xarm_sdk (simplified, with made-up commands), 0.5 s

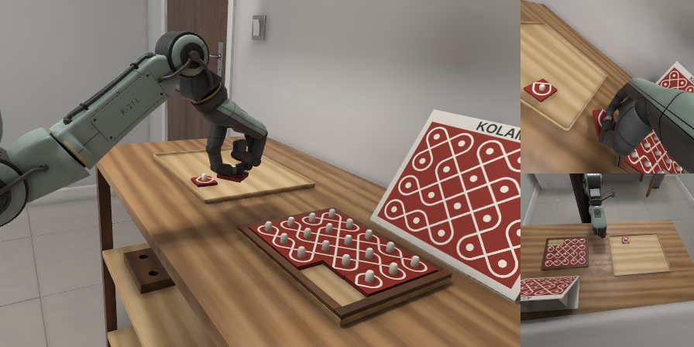R 513 -34 81, 0 1 -100, 99 -17 0, 0, tips 22 43 128, 25 69 130, 8 54 76, -13 51 68. Base. Camera 13 -619 340, 66 68 -31, 73 -68 7
arm.set_servo_cartesian([512.9, -34.2, 80.8, 179.8, -0.7, 80.4])
arm.set_gripper_position(0)
arm.move_thumb(21.9, 42.7, 128.3)
arm.move_index(24.9, 68.8, 130.3)
arm.move_middle(8.4, 54.3, 75.9)
arm.move_ring(-13.4, 51.4, 67.8)
base.move(0.0, 0.0, 0.0)

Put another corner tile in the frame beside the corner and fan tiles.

arm.set_servo_cartesian([482.7, -159.4, 74.1, 179.7, 0.1, 63.3])
arm.set_gripper_position(1)
arm.move_thumb(22.5, 47.5, 126.6)
arm.move_index(25.4, 64.7, 128.2)
arm.move_middle(8.4, 54.4, 75.9)
arm.move_ring(-13.3, 50.5, 68.3)
